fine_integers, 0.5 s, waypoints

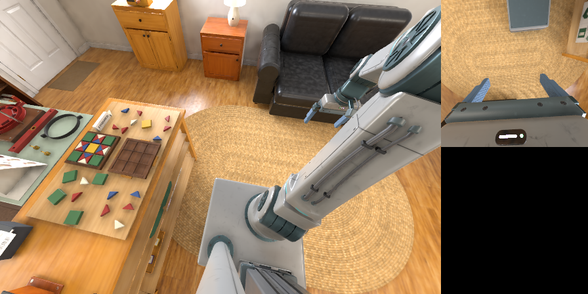R 442 -177 276, 0 0 -100, 0 100 0, 110. Base. Camera -12 162 757, 47 9 -88, 19 -98 0
44197,-17689,27596,0,-31415,0,11000,0,0,0

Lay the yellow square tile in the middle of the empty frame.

44194,-17700,27594,-2,-31415,5,11000,954,17,378
